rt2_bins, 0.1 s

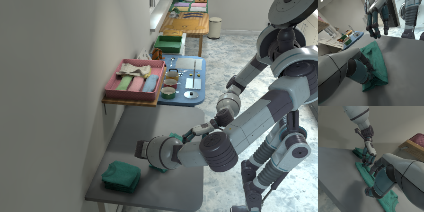R 457 89 820, 37 17 -91, 86 29 41, 50, tips 21 23 153, 30 93 155, 6 93 155. L 630 198 772, -4 -11 -99, 26 96 -12, 0, tips 20 -57 150, 31 -70 155, 6 -62 151. Base. Camera 456 1285 1892, 13 -82 -56, -99 -15 -1

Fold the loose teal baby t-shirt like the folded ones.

0 128 128 128 128 128 128 148 128 128 128 128 128 128 128 128 128 128 129 128 128 128 128 255 127 138 132 128 121 130 128 124 129 128 128 128
